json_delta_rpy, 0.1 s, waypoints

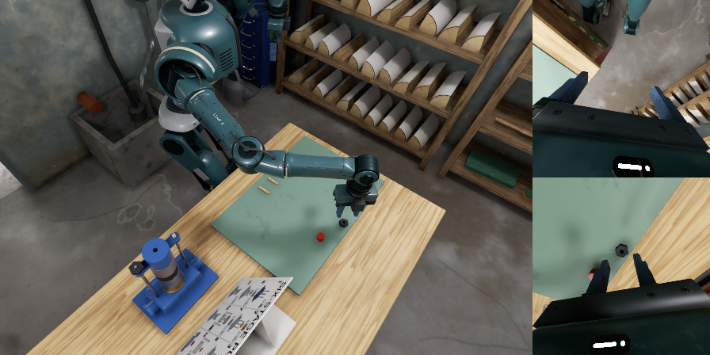R 579 -434 84, 0 0 -100, 97 24 0, 42. L 271 98 273, 0 0 -100, 0 100 0, 110. Base. Camera 401 -994 937, -8 60 -79, 99 16 2

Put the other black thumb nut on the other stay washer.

{"right": {"position": {"x": 0.3, "y": -2.0, "z": -44.0}, "rotation": {"roll": -0.1, "pitch": -0.1, "yaw": -0.2}}, "base": {"forward": 0.1, "left": 0.1, "turn_left": 0.0}}
